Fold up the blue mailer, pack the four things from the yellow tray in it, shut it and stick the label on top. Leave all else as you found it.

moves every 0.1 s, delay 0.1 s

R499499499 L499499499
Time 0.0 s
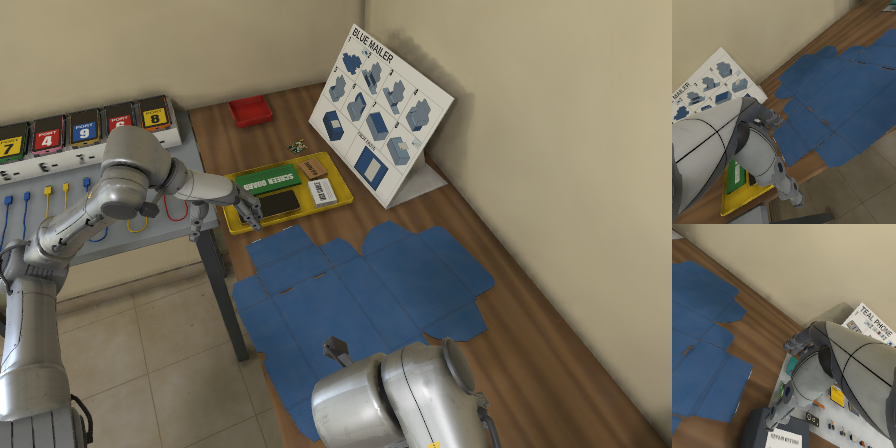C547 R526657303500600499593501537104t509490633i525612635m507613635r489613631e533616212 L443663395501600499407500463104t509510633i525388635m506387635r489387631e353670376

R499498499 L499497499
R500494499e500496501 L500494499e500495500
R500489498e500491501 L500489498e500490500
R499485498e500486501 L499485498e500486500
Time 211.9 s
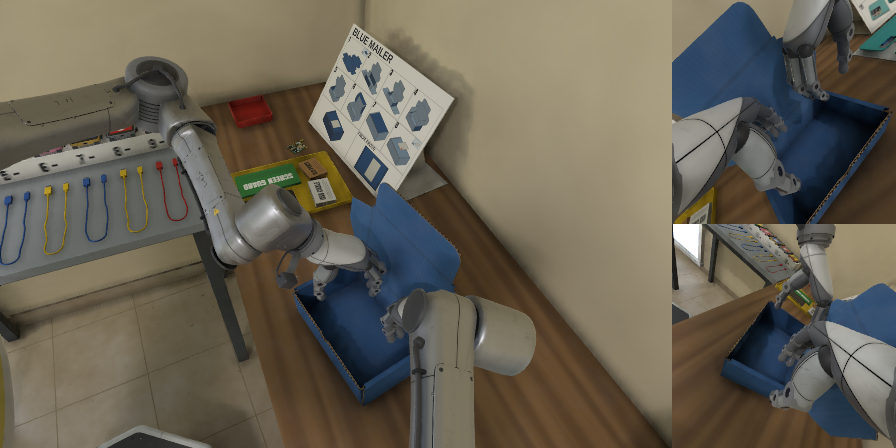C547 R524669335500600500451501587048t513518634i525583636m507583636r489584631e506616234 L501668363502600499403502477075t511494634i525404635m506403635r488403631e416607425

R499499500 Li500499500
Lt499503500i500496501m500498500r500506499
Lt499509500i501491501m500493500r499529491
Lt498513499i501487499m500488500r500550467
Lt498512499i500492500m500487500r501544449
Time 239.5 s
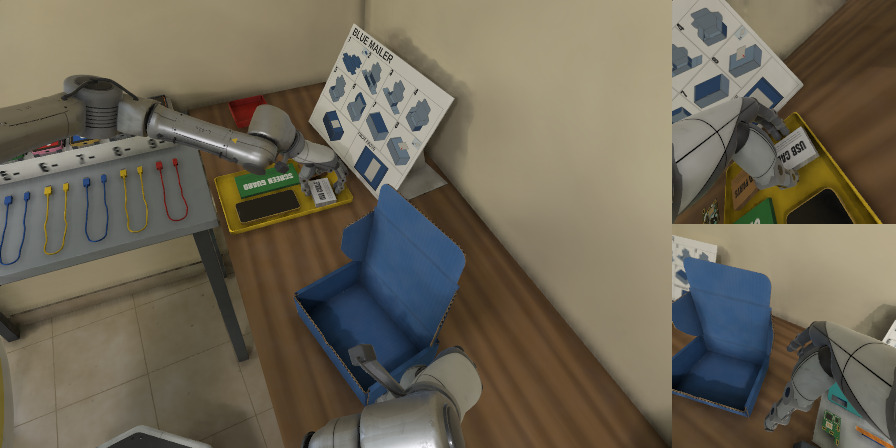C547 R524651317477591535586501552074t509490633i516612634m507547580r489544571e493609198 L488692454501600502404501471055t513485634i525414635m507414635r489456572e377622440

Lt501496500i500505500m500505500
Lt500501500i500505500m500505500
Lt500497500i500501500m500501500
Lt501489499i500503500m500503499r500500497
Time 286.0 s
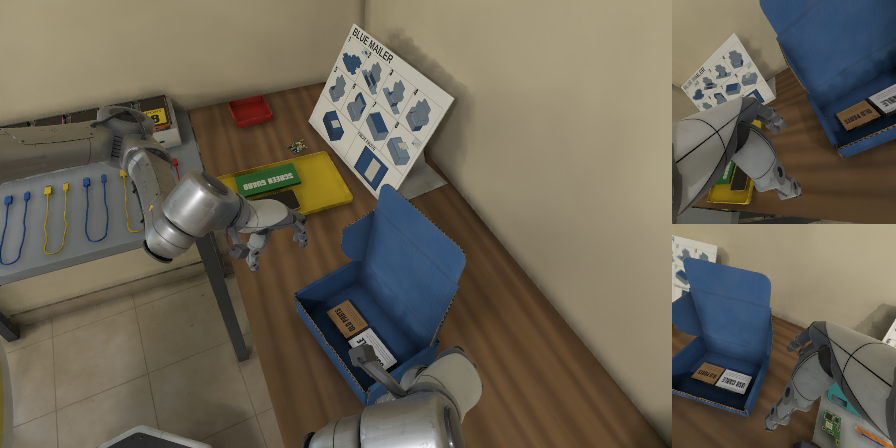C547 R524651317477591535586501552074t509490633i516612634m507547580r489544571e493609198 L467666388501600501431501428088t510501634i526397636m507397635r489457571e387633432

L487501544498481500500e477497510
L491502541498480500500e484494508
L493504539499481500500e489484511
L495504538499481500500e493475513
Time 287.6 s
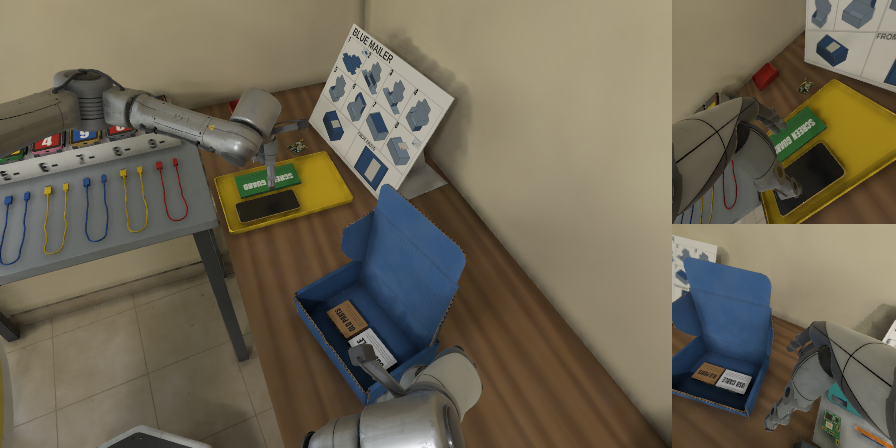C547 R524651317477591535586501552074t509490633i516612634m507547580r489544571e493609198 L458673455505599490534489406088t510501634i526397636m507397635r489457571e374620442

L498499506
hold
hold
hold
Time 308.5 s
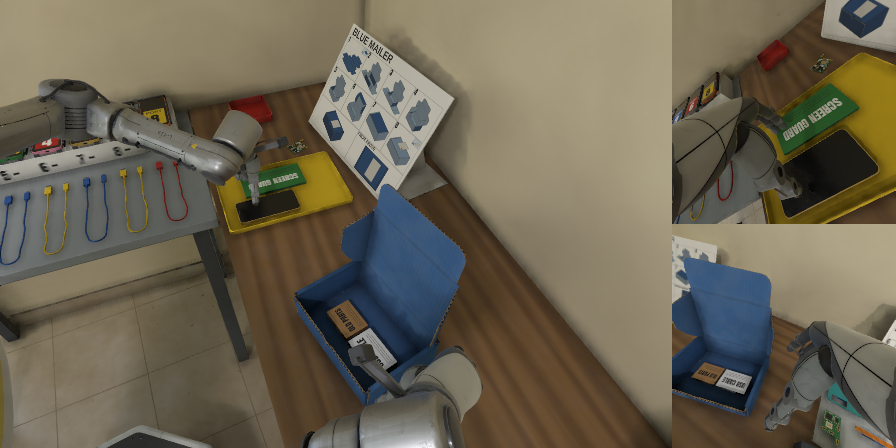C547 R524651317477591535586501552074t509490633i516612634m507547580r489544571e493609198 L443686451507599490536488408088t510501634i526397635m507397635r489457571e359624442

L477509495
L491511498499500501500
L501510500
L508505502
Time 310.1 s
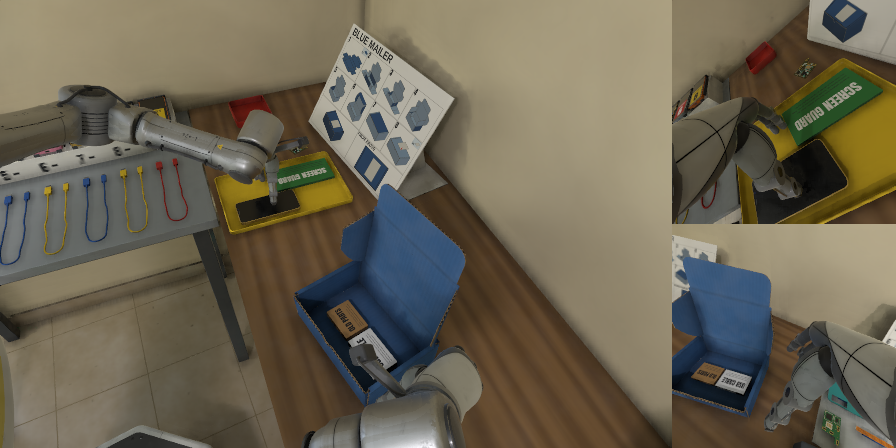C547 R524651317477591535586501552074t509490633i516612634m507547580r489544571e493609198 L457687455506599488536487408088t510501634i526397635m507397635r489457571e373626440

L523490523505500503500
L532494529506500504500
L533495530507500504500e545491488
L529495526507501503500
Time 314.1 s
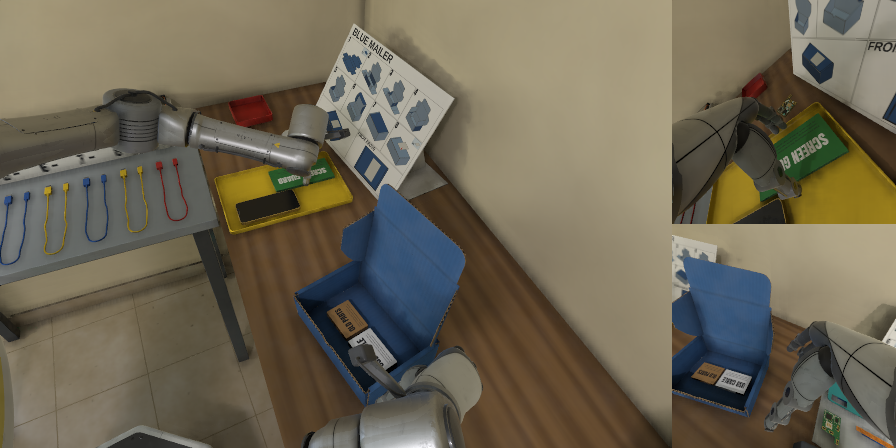C547 R524651317477591535586501552074t509490633i516612634m507547580r489544571e493609198 L475691474498600501537502407088t510501634i526397635m507397635r489457571e398626430

hold
hold
hold
L499500500
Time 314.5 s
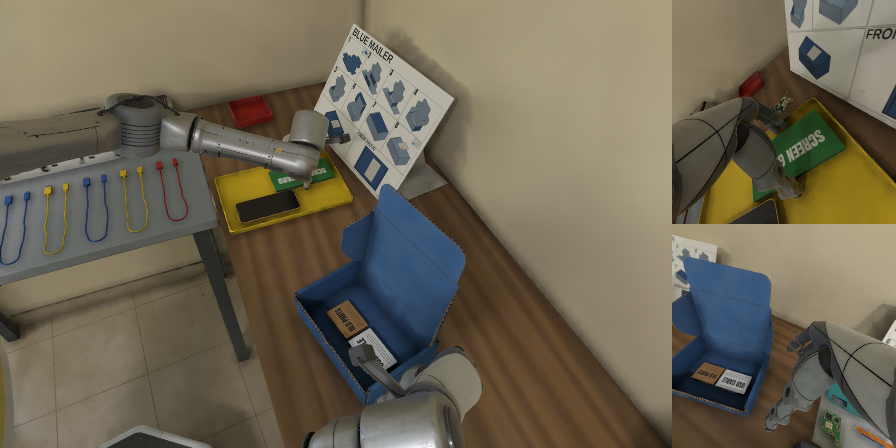C547 R524651317477591535586501552074t509490633i516612634m507547580r489544571e493609198 L475693474498600501537502407088t510501634i526397635m507397635r489457571e398626430

hold
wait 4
Lt500497500i500503500m500503500
Lt501495500i500505500m500505500
Li500505500m500505500
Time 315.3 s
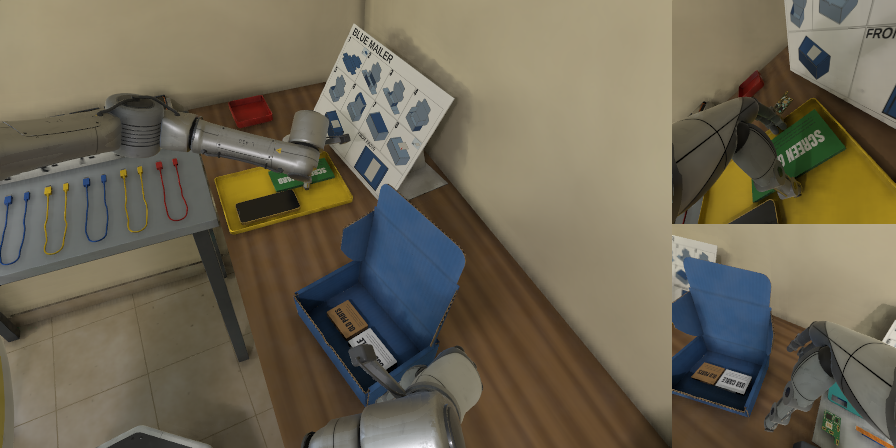C547 R524651317477591535586501552074t509490633i516612634m507547580r489544571e493609198 L475693474498600501537502407083t511498634i526400635m507399635r489457571e399626430

Lt501495500i500505500m500505500
Lt501495500i500505500m500505500
Lt500499500i500501500m500505500
Lt500495500i500502500m500501500
Lt500491501i500503501m500502500r500500497
Lt500491501
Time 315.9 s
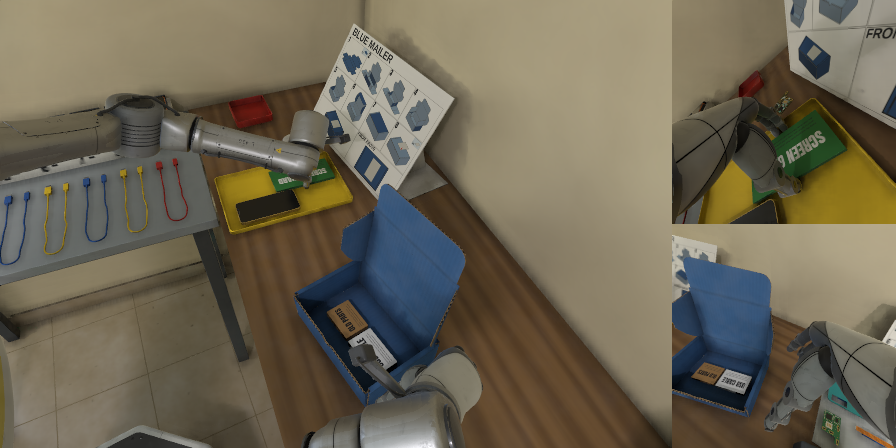C547 R524651317477591535586501552074t509490633i516612634m507547580r489544571e493609198 L475693474498600501537502407077t511497634i526403635m507403635r489457571e399626430

Lt500491500i500505500m500504499r500500497
Lt500492500r500500497
Lt500492500r500500497
Lt500491500r500500497
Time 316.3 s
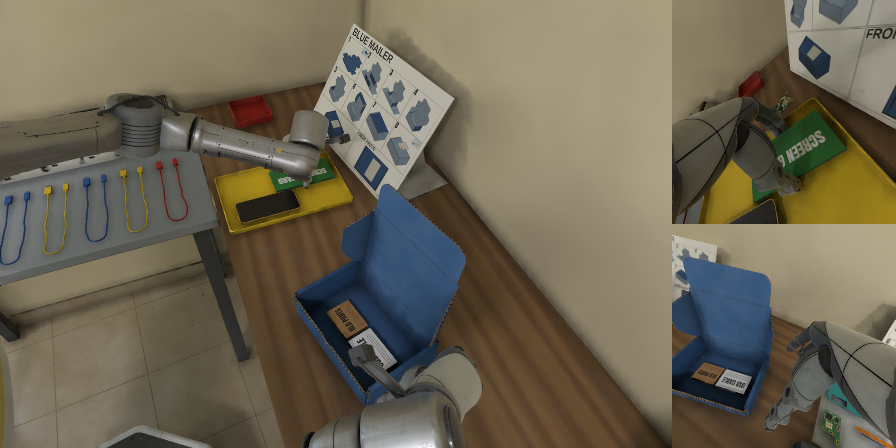C547 R524651317477591535586501552074t509490633i516612634m507547580r489544571e493609198 L475693474498600501537502407076t511496634i526404635m507404635r489456566e399626430

Lt500491500r500499497
hold
L499500499
L499501499t500492500r500499499
L499502499
hold
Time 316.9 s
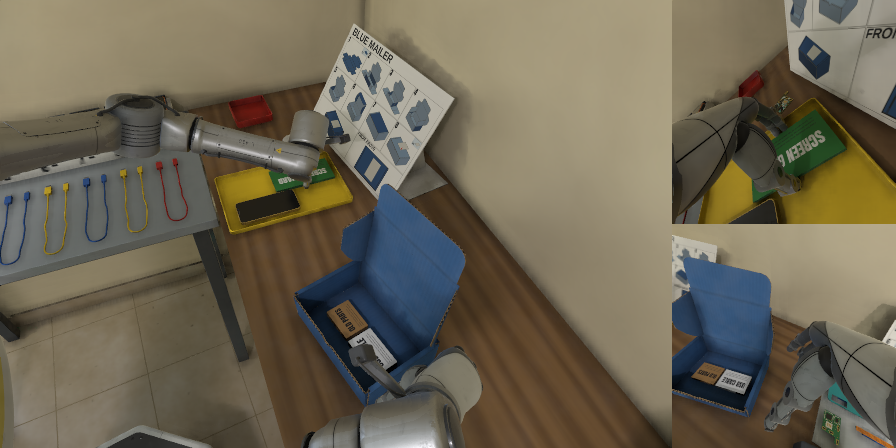C547 R524651317477591535586501552074t509490633i516612634m507547580r489544571e493609198 L475693474498600501537502407076t511495634i526404635m507403635r489455562e399626430

L499499499
L499496499
L499493499
L498491500
L498490500
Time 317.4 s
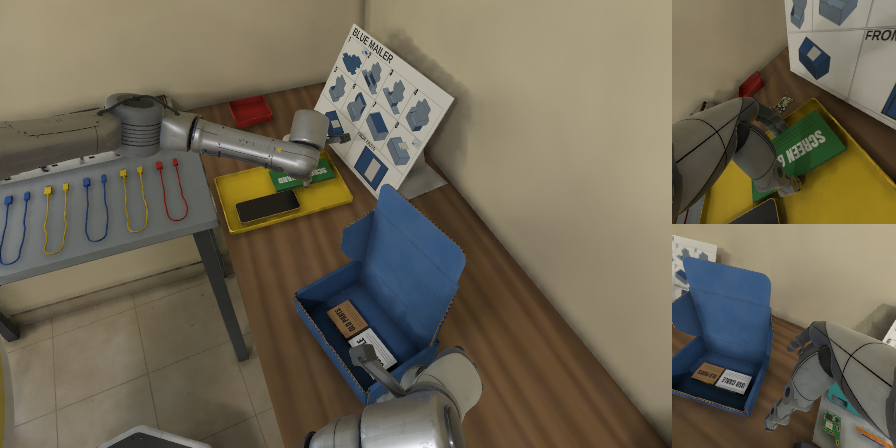C547 R524651317477591535586501552074t509490633i516612634m507547580r489544571e493609198 L475691474498600501537502407076t511495634i526404635m507403635r489455562e398625431

L499491500
L506493502
L513495505e521494490
L516499505e525495487
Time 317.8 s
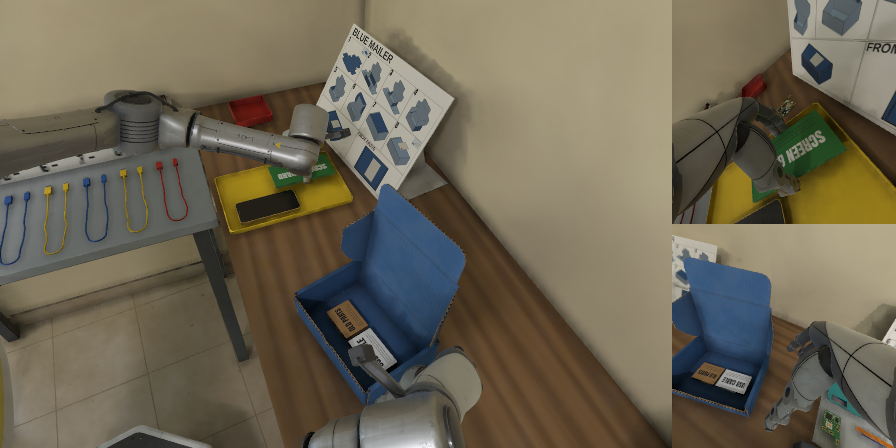C547 R524651317477591535586501552074t509490633i516612634m507547580r489544571e493609198 L477689475498600501537502407076t511495634i526404635m507403635r489455562e401624429

L514502504
L508505501
L502506500
L498508500
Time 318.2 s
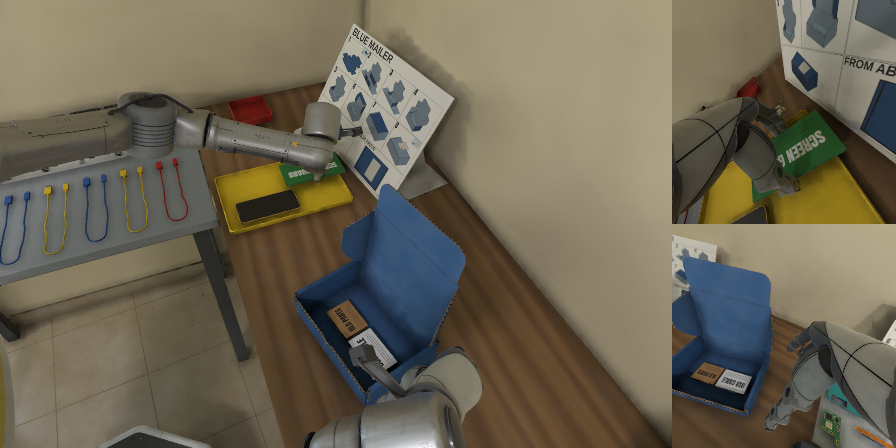C547 R524651317477591535586501552074t509490633i516612634m507547580r489544571e493609198 L482690476497600501537502407076t511495634i526404635m507403635r489455562e407624426

L498508500
L499506499
hold
hold
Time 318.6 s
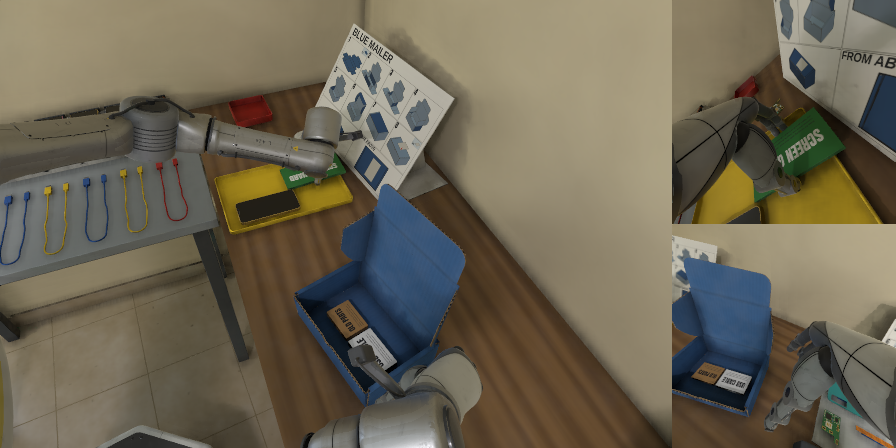C547 R524651317477591535586501552074t509490633i516612634m507547580r489544571e493609198 L482692476498600501537502407076t511496633i526404635m507404634r489455562e408625425

hold
L498502499
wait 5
Lt501489501i499505501m500504501
Lt501483500i499508500m500507500
Lt501481500i499509500m500509500r500499499
Lt501481500i499510500r500499498
Lt501481499
Lt501481499
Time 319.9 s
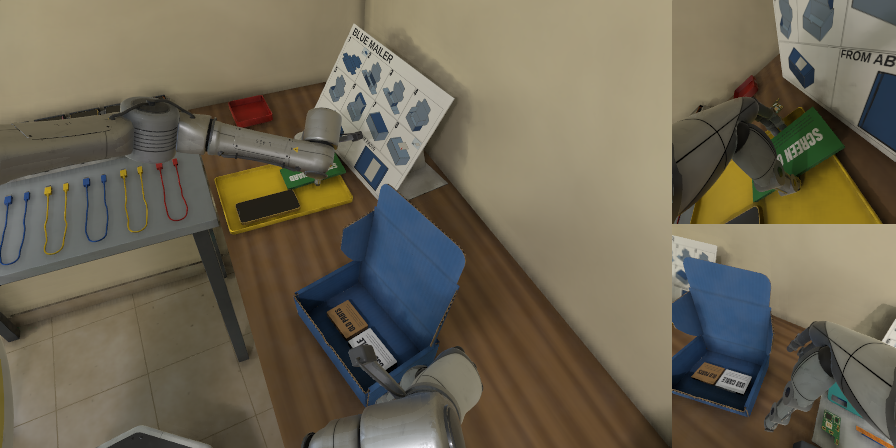C547 R524651317477591535586501552074t509490633i516612634m507547580r489544571e493609198 L482693476498600501537502407074t511494634i525404635m507404635r489454560e408625425

Lt501481499
Lt501481499
Lt501481499
Lt501481499
Lt501481499
Lt501481499
Lt501481499
Lt501481499
Lt501481499
L498502499500500500500t501481499
Lt501481499
Lt501481499
Lt501481499
Lt501481499
Lt500481499
Lt500481499
Lt500481499
Lt500481499
Lt500481499
Lt500481499
Lt500481499
Lt500481499
Lt500481499
Lt500481499
Lt500481499
Lt500481499
Lt500481499
Lt500481499
Lt500481499
Lt500481499
Lt500481499
Lt500481499
Lt500481499
Lt500481499
Lt500481499
Lt500481499
Lt500481499i500510500
Lt500481499
Lt500481499
Lt500481499
Lt500481499
Lt500481499
Lt500481499
Lt500481499
Lt500481499
Lt500481499
Lt500481499
Lt500481499
Lt500481499
Lt500481499
L498492499t500481499
L498479499t500481499
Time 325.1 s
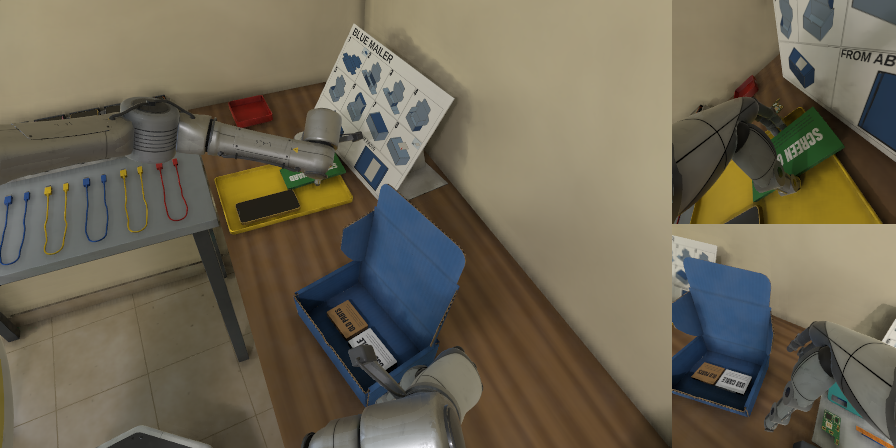C547 R524651317477591535586501552074t509490633i516612634m507547580r489544571e493609198 L482692476497600501537502407074t511494634i526404635m508404635r489454560e407625425

L498467497500501500500t500481499
L497462493500503500500t500481499e492483512
L496467479500508500500t500481499e485486515
L494477464499514500500t500481499
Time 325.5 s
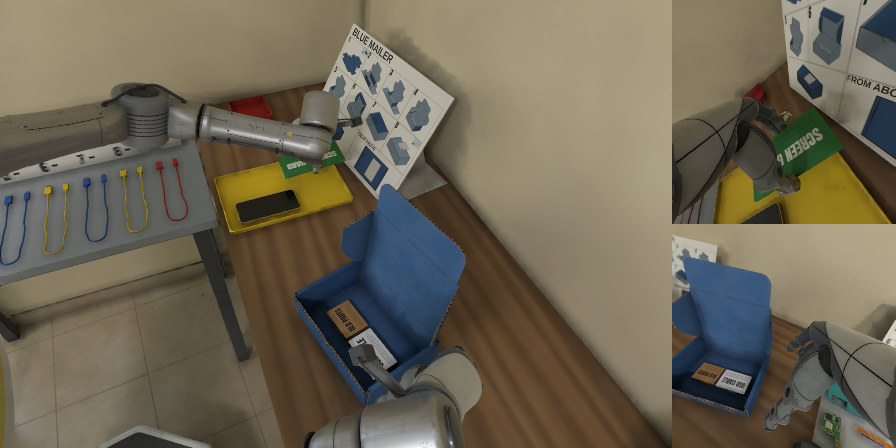C547 R524651317477591535586501552074t509490633i516612634m507547580r489544571e493609198 L482678472498600502532503405074t511494634i526404635m508404635r489454560e401619431

L491486454499518500500t500481499
L490491451499519501500t500481499
L489493449499519501500t500481499
L489494448499519501500t500481499e484499507
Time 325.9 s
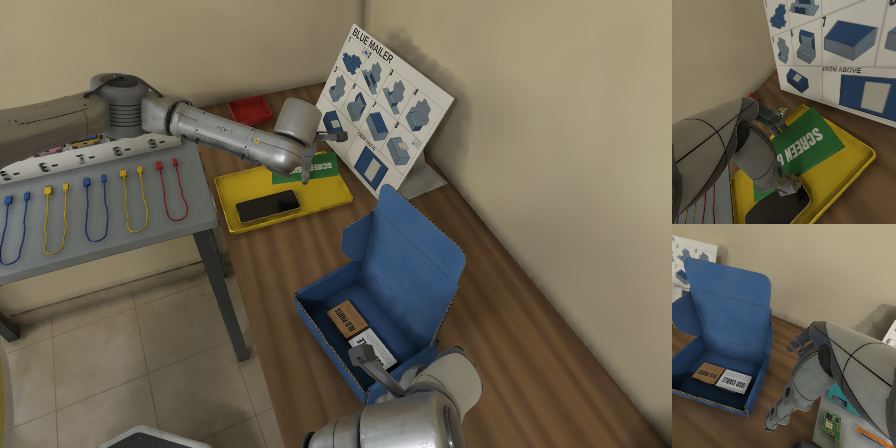C547 R524651317477591535586501552074t509490633i516612634m507547580r489544571e493609198 L478673452498600503506503400074t511494634i526404635m508404635r489454560e390619437

L489494448499520501500t500481499
L489494449499520501500t500481499
L489495449498520501500t500481499
L490495450498520501500t500481499
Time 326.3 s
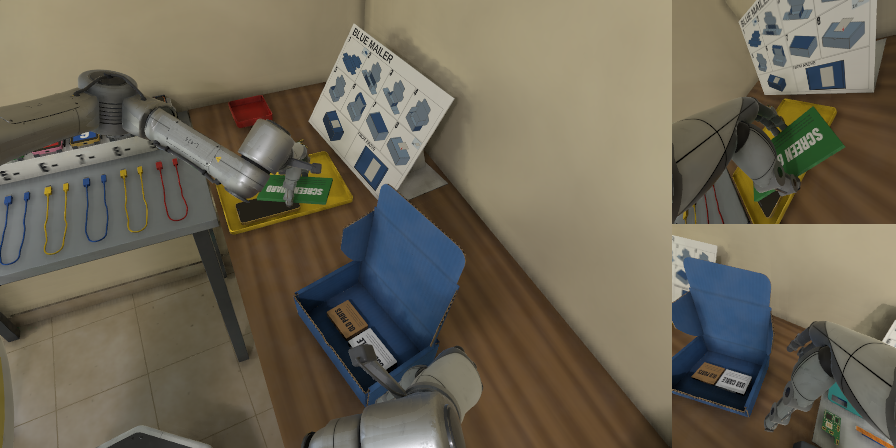C547 R524651317477591535586501552074t509490633i516612634m507547580r489544571e493609198 L474671430499600503477503403074t511494634i526404635m508404635r489454560e385619439

L491494450499520500500t500481499e499499500
L491494449499520500500t500481499e502499499
L490493448499520501500t500481499e504500499
L490494449499520501500t500481499e507502497
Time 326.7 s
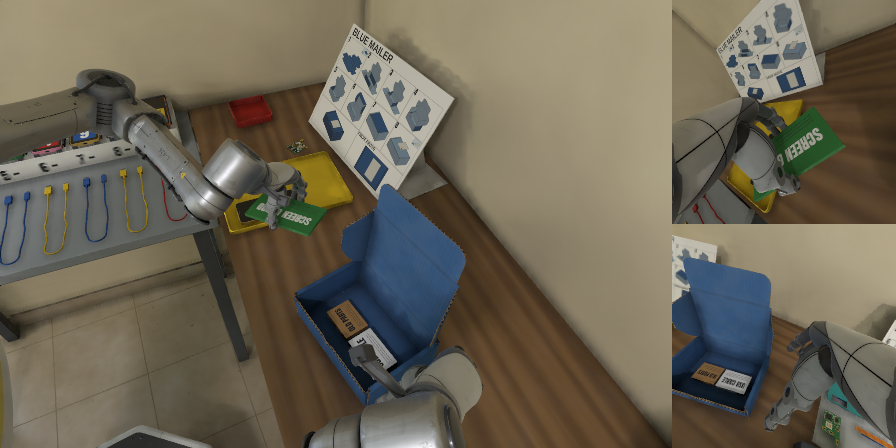C547 R524651317477591535586501552074t509490633i516612634m507547580r489544571e493609198 L470668409500600503450503413074t511494634i526404635m508404635r489454560e385619439

L493494448499519500500t500481499e511503495
L496494446499519500500t500481499
L505495446499517501500t500481499
L516498448499514501500t500481499
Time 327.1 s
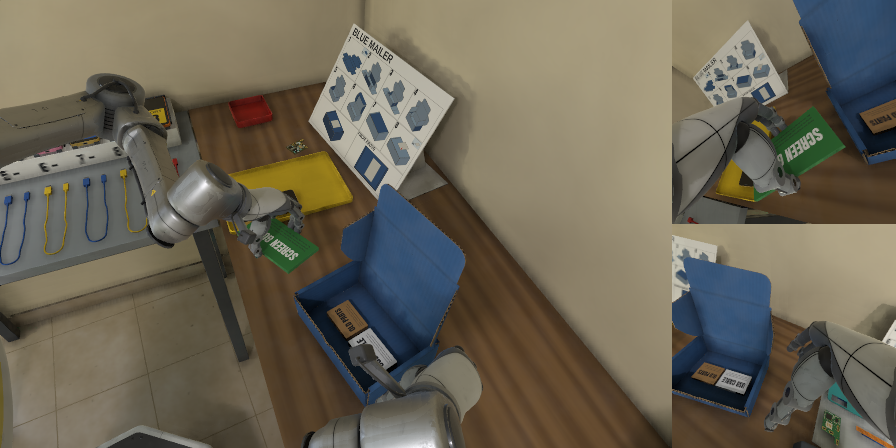C547 R524651317477591535586501552074t509490633i516612634m507547580r489544571e493609198 L469666386500600503429503430074t511494634i526404635m508404635r489454560e392621435

L525499449499510500500t500481499e543506475
L529500451499508500500t500481499e545503471
L533499453500506500500t500481499e545502468
L535499456500506500500t500481499e541503466
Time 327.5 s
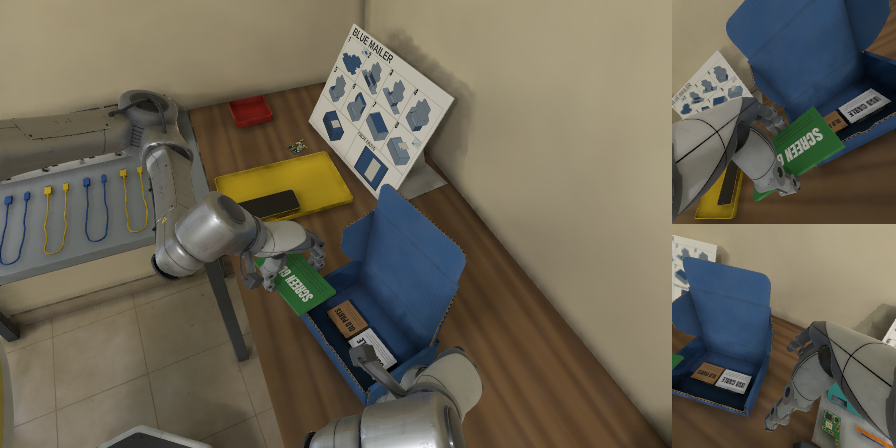C547 R524651317477591535586501552074t509490633i516612634m507547580r489544571e493609198 L481666366500600503421502439074t511494634i526404635m508404635r489454560e411623423

L540501464499505499500t501481499e536499468
L546502476t501481499
R498499501 L546509487499501499500t501481499
L539519495t501481499
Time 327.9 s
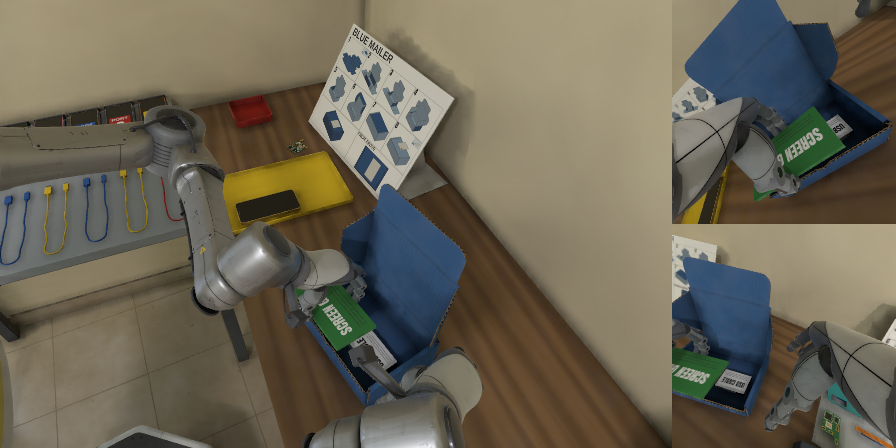C547 R524651317477591535586501552074t509490633i516612634m507547580r489544571e493609198 L500668354499600503418501443074t511494634i526404635m508404635r489454560e425623410

L526529502t501481499m499509499
L513534505500500498500t501481499e499514492
L504533505t501481499e496515495
L501527504t501481499e496512497
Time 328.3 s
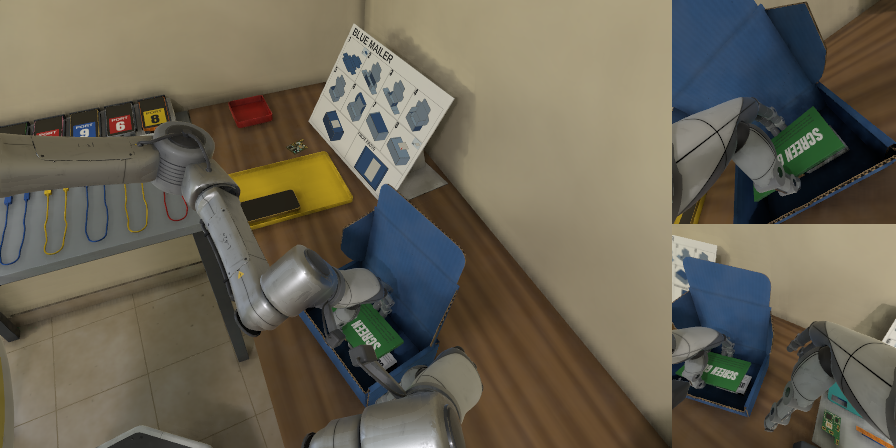C547 R524651317477591535586501552074t509490633i516612634m507547580r489544571e493609198 L508682354500600503418501443074t511494634i526404635m507404635r489454560e426627405

L499522503t501481499i499509500
L499516502t501481499
L499510501t501481499
Lt501481499
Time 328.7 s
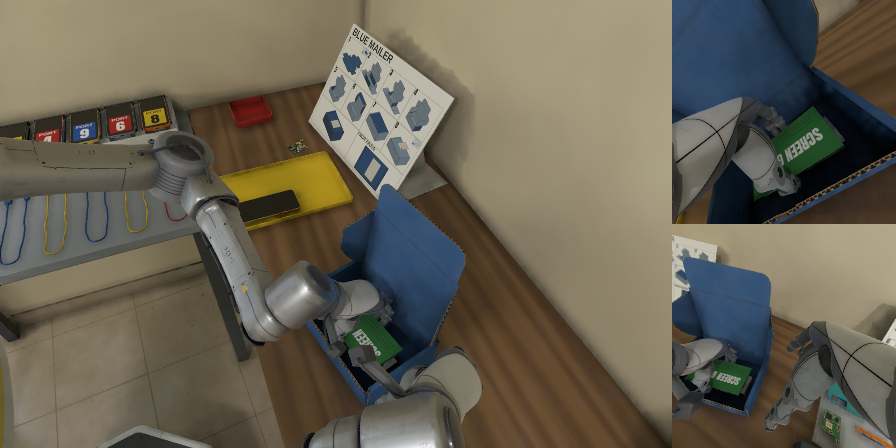C547 R524651317477591535586501552074t509490633i516612634m507547580r489544571e493609198 L508689355500600503418502443074t511494634i526404635m507404635r489454560e425631404

Lt501481499
Lt501481499
Lt501481499
Lt501481499
Lt501481499
L498499501t501481499
Lt501481499
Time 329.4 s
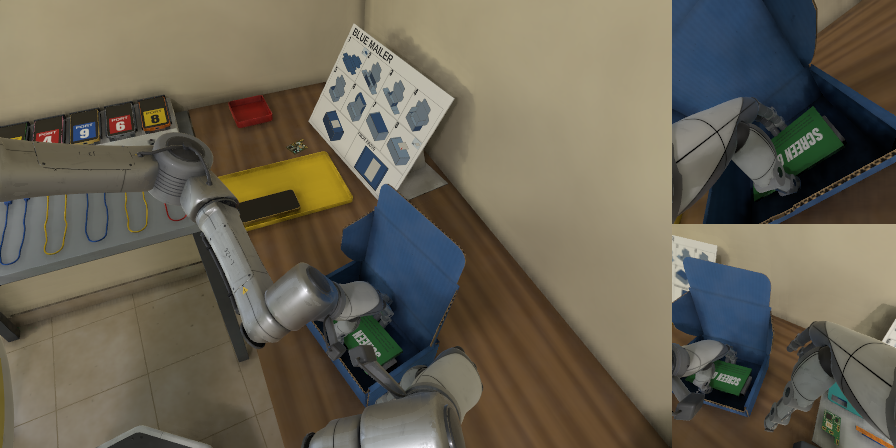C547 R524651317477591535586501552074t509490633i516612634m507547580r489544571e493609198 L508689355500600503418502443074t511494634i526404635m507404635r489454560e425631404

Lt501481499
Lt501481499
Lt501481499i499510500
Lt501481499
Lt500481499
Lt500481499
Lt500481499
Lt500481499
Lt500481499
Lt500481499
Lt500481499
Lt500481499
Lt500481499
Lt500481499
Lt500481499
Lt500481499
Lt500481499
Lt500481499
Lt500481499
Lt500481499
Lt500481499
Lt500481499
Lt500481499
Lt500481499
Lt500485500i499508500m500507500
Lt500494500i500503500m500503500
Lt500501500i500499500m500499500
hold
Li500499500m500499500
Lt500501500i500499500m500499500
Lt500502500i500497500m500497500
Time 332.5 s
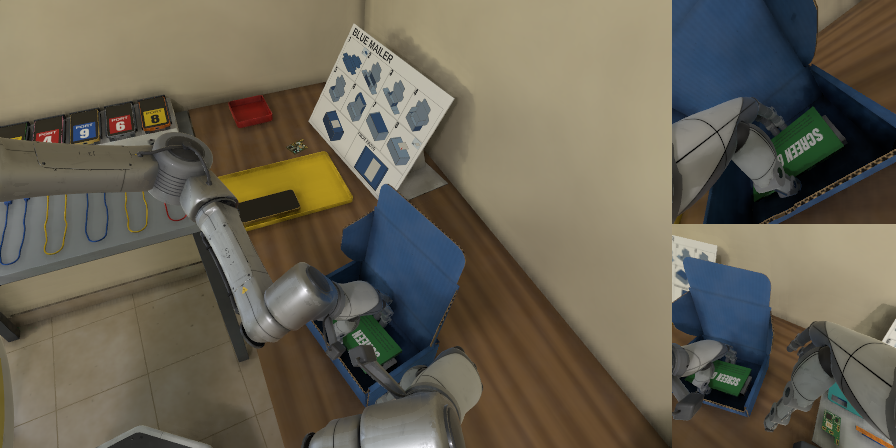C547 R524651317477591535586501552074t509490633i516612634m507547580r489544571e493609198 L508689355500600503418502443079t511497633i526402635m507402635r489454560e425631404

Lt499506500i500494500m500494500r500501503
Lt499506500i500493500m500493500r500501506
Li500496500m500496500r500501506
Lt500501500r500501506
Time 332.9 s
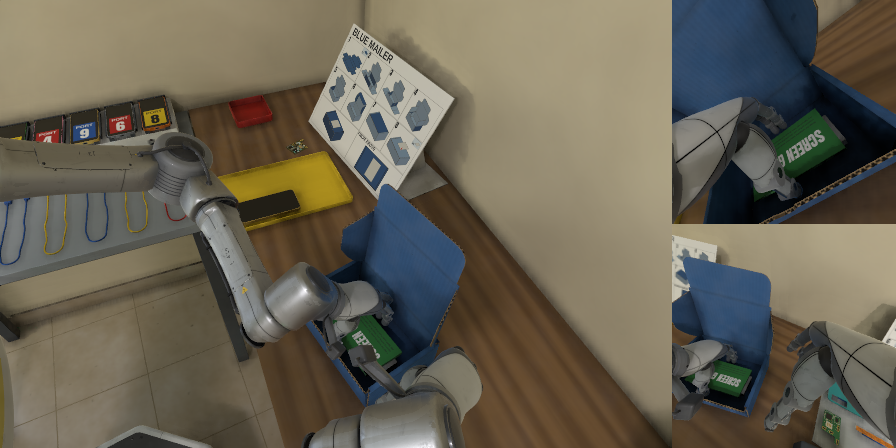C547 R524651317477591535586501552074t509490633i516612634m507547580r489544571e493609198 L508689355500600503418502443092t510503633i526395635m507395635r489455566e425631404

Lr500502505
hold
hold
Lr500500501
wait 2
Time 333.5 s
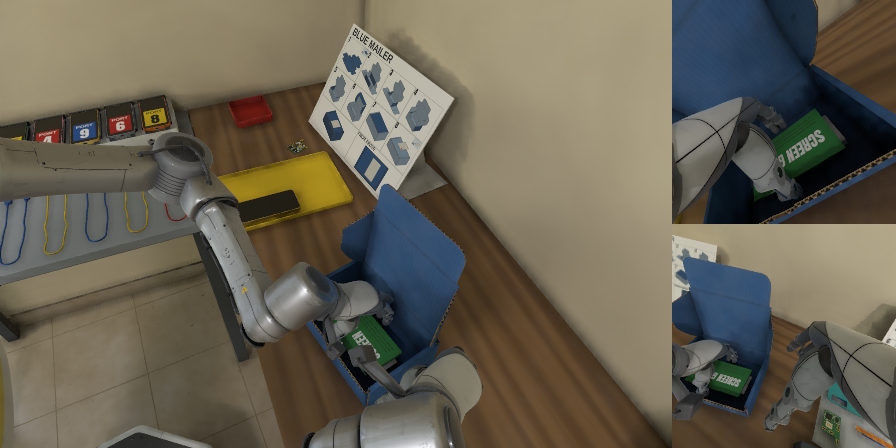C547 R524651317477591535586501552074t509490633i516612634m507547580r489544571e493609198 L508689355500600503418502443092t510503633i526395635m507395635r489457571e425631404

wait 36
L498484499
L496469498
L493460498e505481507
L488459498e504480508
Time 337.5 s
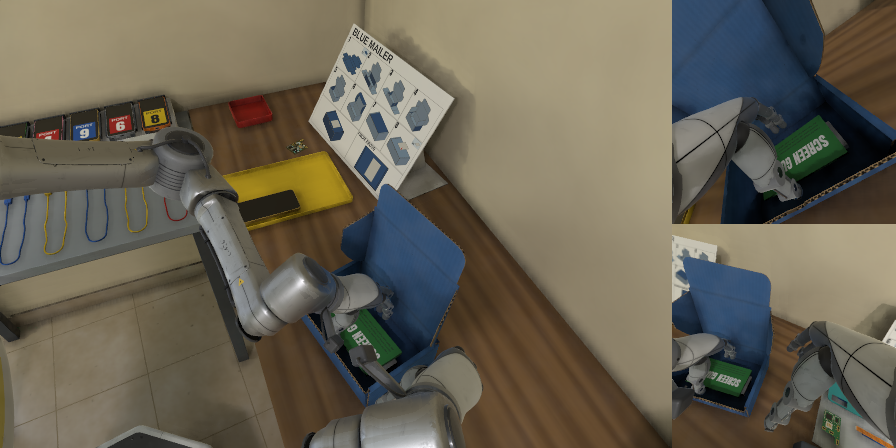C547 R524651317477591535586501552074t509490633i516612634m507547580r489544571e493609198 L507679354501600502418502443092t510503633i526395635m507395635r489457571e425627406

L476463500e497485513
L463471504e489492518
L454483512500499501500e479499524
L451493521500498501500e472503527
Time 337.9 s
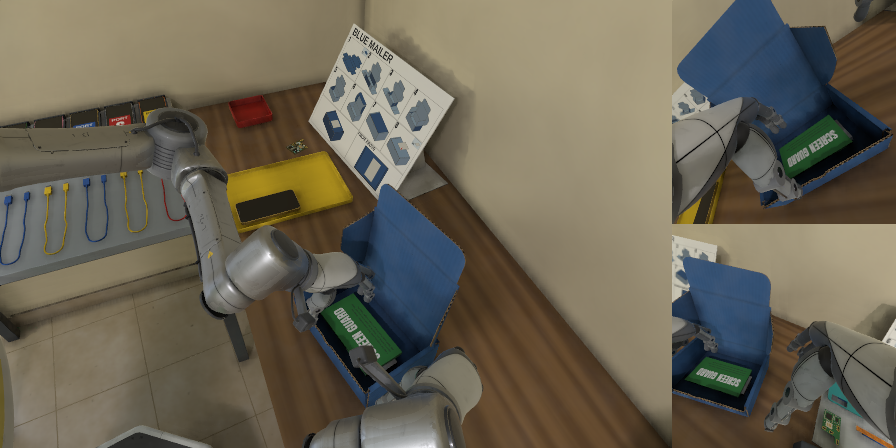C547 R524651317477591535586501552074t509490633i516612634m507547580r489544571e493609198 L494667356501600502418503443092t510503633i526395635m507395635r489457571e421623414

L456498531500496501500e467502530
L462499539500495501500e464499530
L464498544500494501500e460496531
L464498546500493501500e457494530
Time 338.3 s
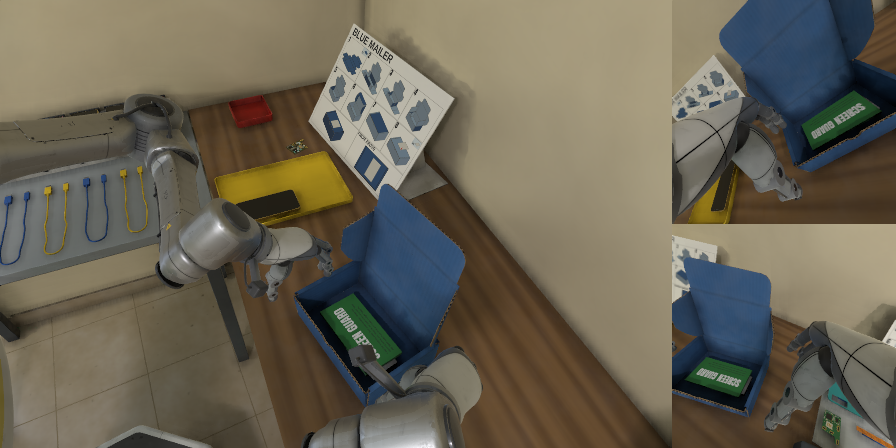C547 R524651317477591535586501552074t509490633i516612634m507547580r489544571e493609198 L477666371501600502422502437092t510503633i526395635m507395635r489457571e405623427

L467500547499489502500e458495526
L473503547498485502500e462496520
L480505542498483502500
L487506536497482501500
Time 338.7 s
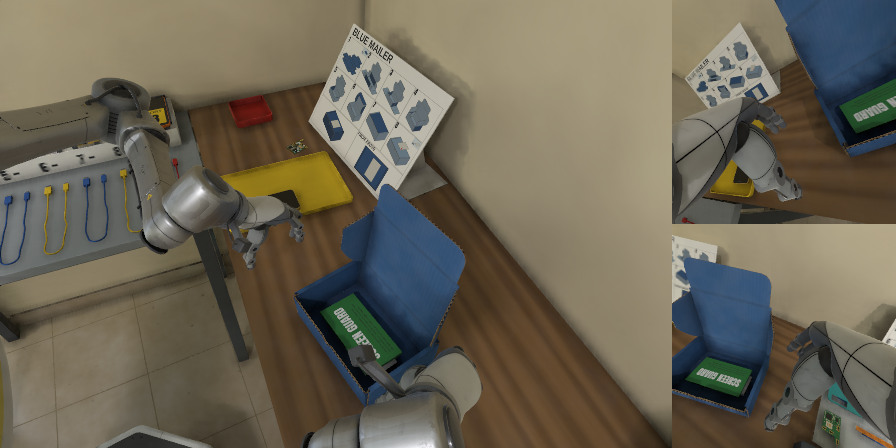C547 R524651317477591535586501552074t509490633i516612634m507547580r489544571e493609198 L466667390499600499435499424092t510503633i526395635m507395635r489457571e388622437

L492507530497481501500
L495508528497481501500e492502502
L496508526497481501500e497491504
L496507525497481501500e499487505
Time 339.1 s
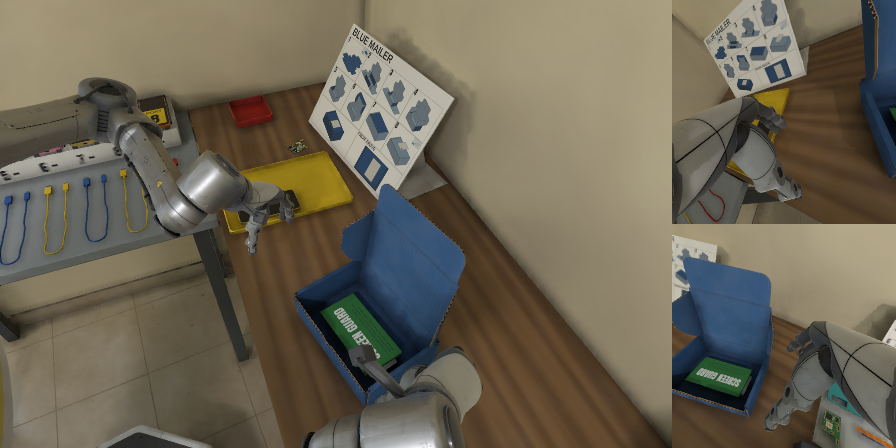C547 R524651317477591535586501552074t509490633i516612634m507547580r489544571e493609198 L464671402499600494459494409092t510503633i526395635m507395635r489457571e384621438

L496506525497481501500e500483506
L496507524497481501500e500487504
L496506525497481501500e498495502
L495506525497481501500e498495502
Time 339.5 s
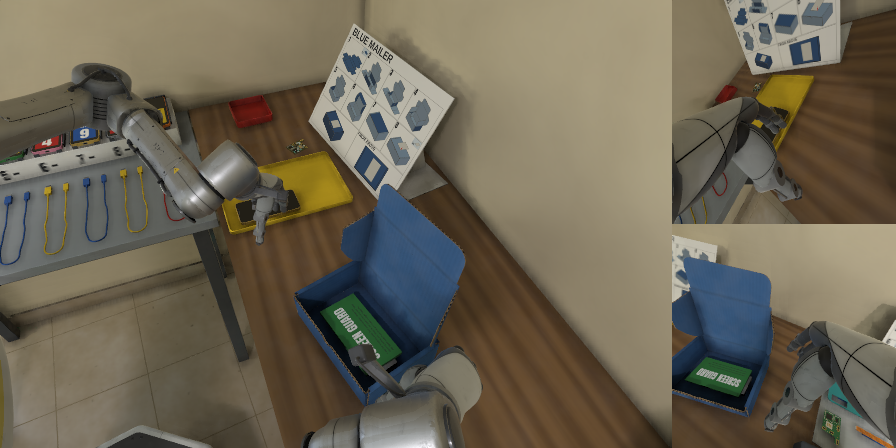C547 R524651317477591535586501552074t509490633i516612634m507547580r489544571e493609198 L463674413500599489486489402092t510503633i526395635m507395635r489457571e382617440

L495508525497482501500e499488504
L495507525497482501500
L495507525497481501500
L495506525497481501500
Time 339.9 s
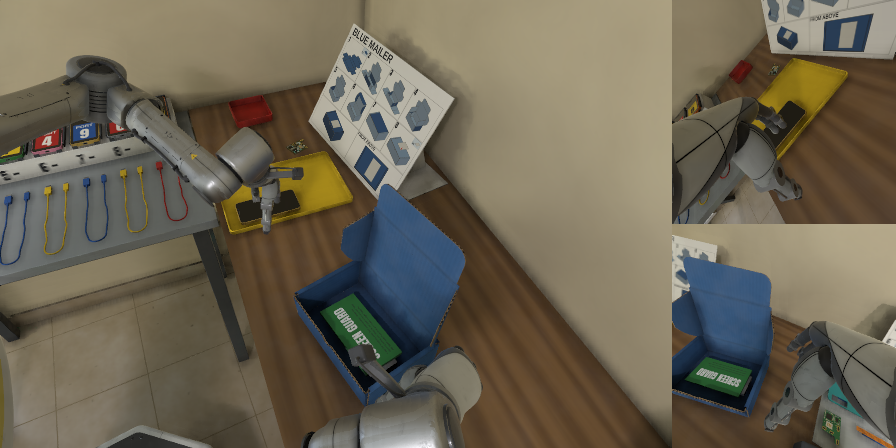C547 R524651317477591535586501552074t509490633i516612634m507547580r489544571e493609198 L461677424502599484514483402092t510503633i526395635m507395635r489457571e381614442

L495507524497481501500
L496507522497483500500
L498505513498490500500
hold
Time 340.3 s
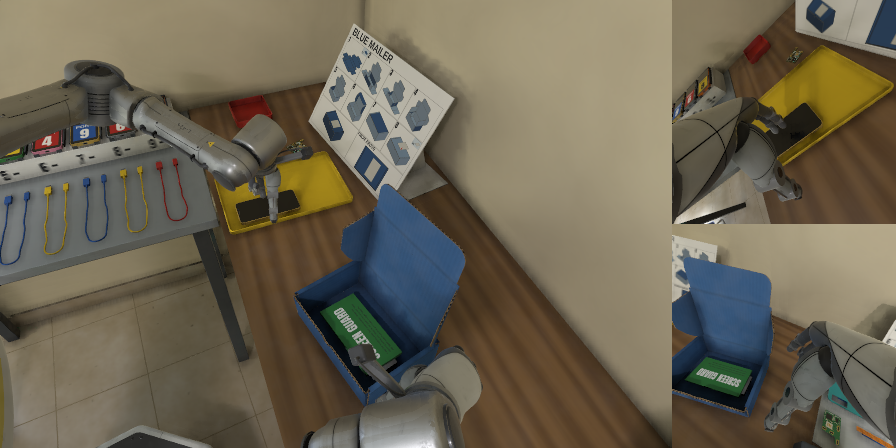C547 R524651317477591535586501552074t509490633i516612634m507547580r489544571e493609198 L460680433506598480536479409092t510503633i526395635m507395635r489457571e380616441

hold
L499499499501500500500
hold
L499499500
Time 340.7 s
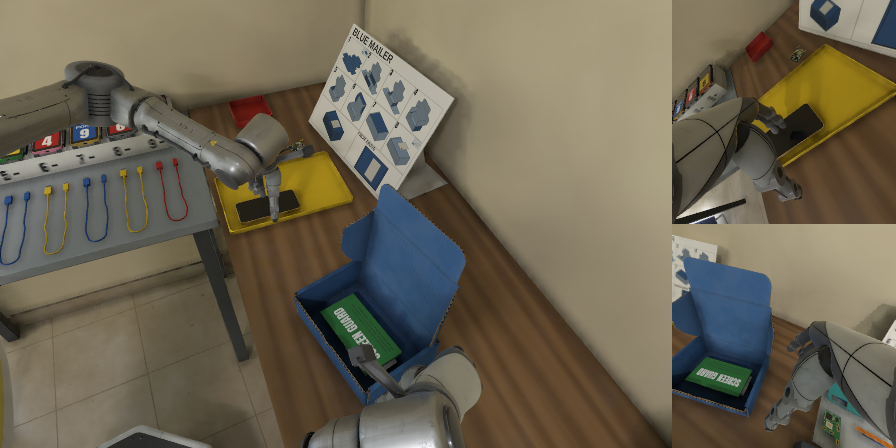C547 R524651317477591535586501552074t509490633i516612634m507547580r489544571e493609198 L460680433505598481536480409092t510503633i526395635m507395635r489457571e380616441

hold
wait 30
L499509500
L498518499
L498519499
